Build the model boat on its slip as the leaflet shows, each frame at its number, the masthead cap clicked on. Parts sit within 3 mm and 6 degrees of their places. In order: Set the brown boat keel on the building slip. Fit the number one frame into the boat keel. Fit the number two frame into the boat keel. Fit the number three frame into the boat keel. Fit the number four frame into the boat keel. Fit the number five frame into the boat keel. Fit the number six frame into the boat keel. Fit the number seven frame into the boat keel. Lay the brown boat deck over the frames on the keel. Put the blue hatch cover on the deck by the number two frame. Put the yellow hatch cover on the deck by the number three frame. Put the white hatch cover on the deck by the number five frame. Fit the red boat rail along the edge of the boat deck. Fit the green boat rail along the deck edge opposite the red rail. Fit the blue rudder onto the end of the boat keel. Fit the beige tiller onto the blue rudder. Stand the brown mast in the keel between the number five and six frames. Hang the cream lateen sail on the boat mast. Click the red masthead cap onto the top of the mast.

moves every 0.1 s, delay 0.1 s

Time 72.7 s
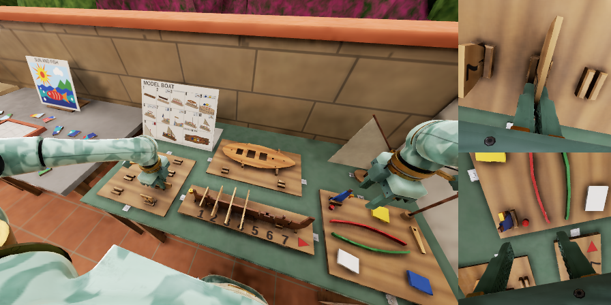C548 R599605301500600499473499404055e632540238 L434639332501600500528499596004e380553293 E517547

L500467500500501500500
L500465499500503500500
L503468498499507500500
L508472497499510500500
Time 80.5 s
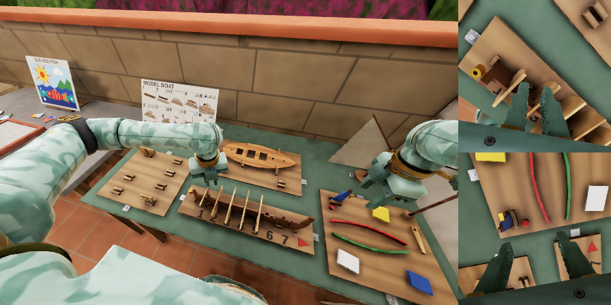C548 R599605301500600499473499404055e632539238 L481620326501600500595499531016e408559315 E517547

L454500530500484501500
L455500531500484501500
L455499531501484500500
L454499531501484500500
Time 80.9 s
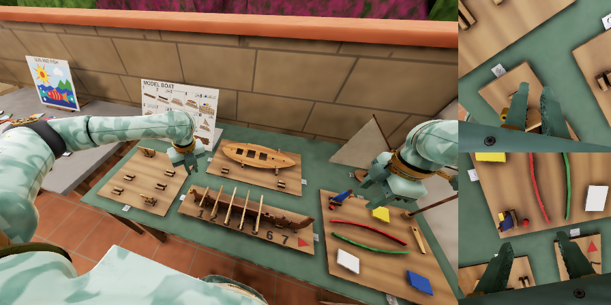C548 R599605301500600499473499404055e632539238 L462620339501600500585499553016e396556308 E517547

L454500530500484501500
L454500531500483501500
L455499531501483500500
L455499531501484500500
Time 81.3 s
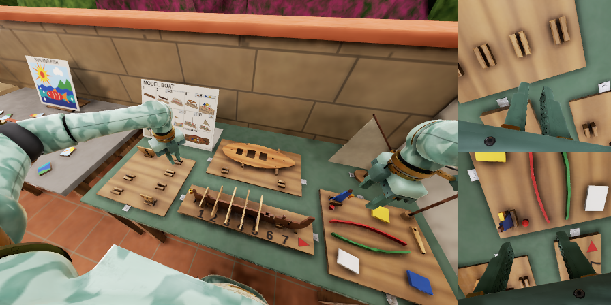C548 R599605301500600499473499404055e632539238 L442620352501600500570499572016e389553303 E517547

L454500530500484501500
L455500530500484501500
L455500531501483500500
L456500530501484500500
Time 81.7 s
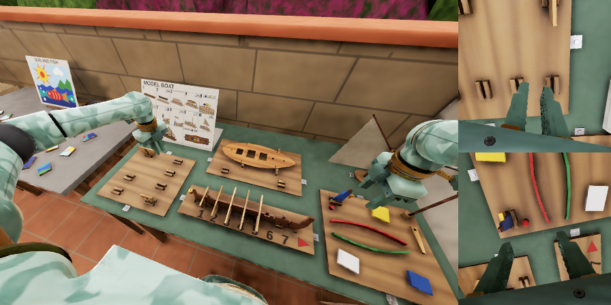C548 R599605301500600499473499404055e632539238 L423620366501600500550499586016e388553302 E517547

L458502529501485501500
L465508524501487501500
L473513519501489501500
L484516511501492501500
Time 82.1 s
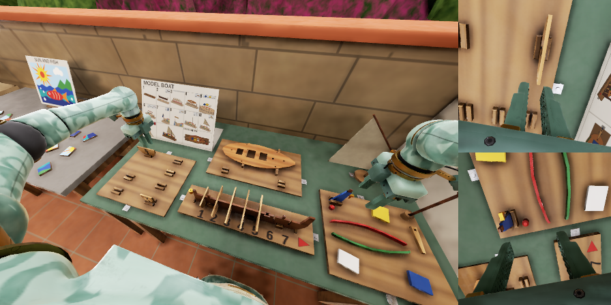C548 R599605301500600499473499404055e632539238 L408623376501600500533499595016e393555306 E517547

L494517505501495501500
L499511501
L501504500500499500500
hold
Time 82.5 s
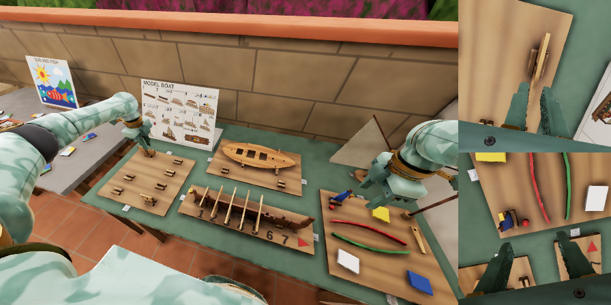C548 R599605301500600499473499404055e632539238 L406628377501600501528499596016e394557307 E517547

hold
L500509499
L500518499
L501523499
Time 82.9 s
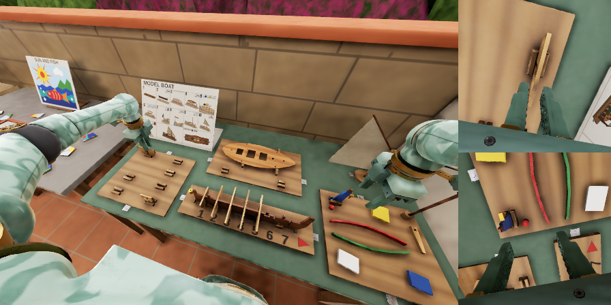C548 R599605301500600499473499404055e632539238 L406632377501600500528499596016e396559307 E517547

L501523500
L500517500
L500510500
L500504500501500501500
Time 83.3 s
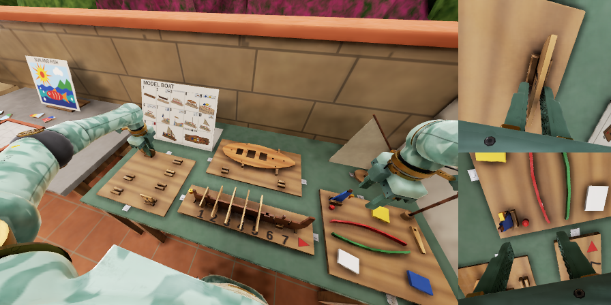C548 R599605301500600499473499404055e632539238 L406639377501600500528500596016e398562308 E517547

hold
hold
L500499499500500500484
hold
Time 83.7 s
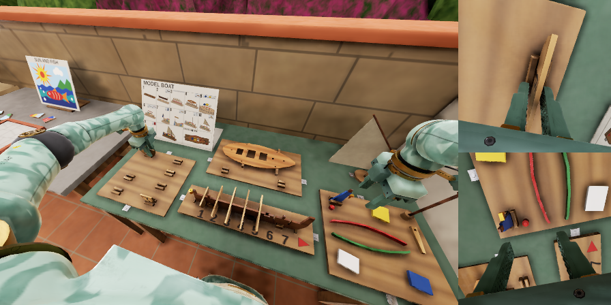C548 R599605301500600499473499404055e632539238 L406640377500600501528499596004e398563308 E517547

hold
hold
L500497500
L500487500
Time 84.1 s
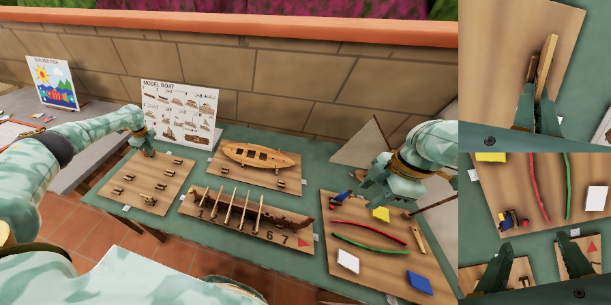C548 R599605301500600499473499404055e632539238 L406639377500600501528499596004e398562308 E517547

L500476500
L500467499500501500500
L501463498500502500500
L507466495499505500500
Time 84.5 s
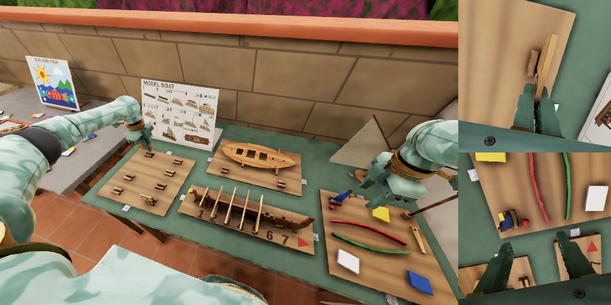C548 R599605301500600499473499404055e632539238 L406627377500600502529499596004e394557306 E517547

L515472490499508499500e490485495
L526479483499511500500
L536485476500513500500
L543491472499515500500
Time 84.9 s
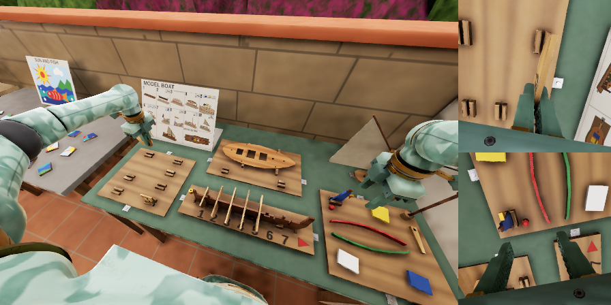C548 R599605301500600499473499404055e632540238 L417618371500600502543499590004e389553303 E517547

L545495470499515499500
L547498469499516499500
L547499469499516499500
L547500469499516500500
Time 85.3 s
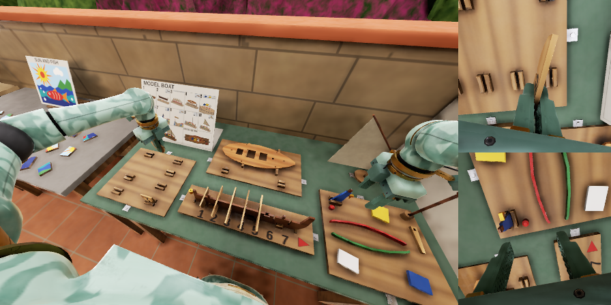C548 R599605301500600499473499404055e632540238 L436616358500600501562499578004e388553303 E517547

L547501469499515500500
L547501469499515500500
L547500469499516499500
L547500469500516499500e519503515
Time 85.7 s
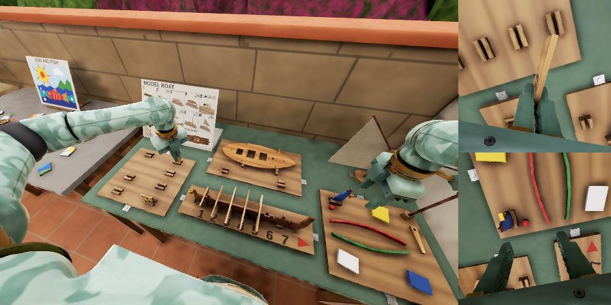C548 R599605301500600499473499404055e632540238 L455616345500600501578499563004e393555307 E517547

L547500469500515500500
L546500470499515500500
L546500470499515500500
L546500469500516499500
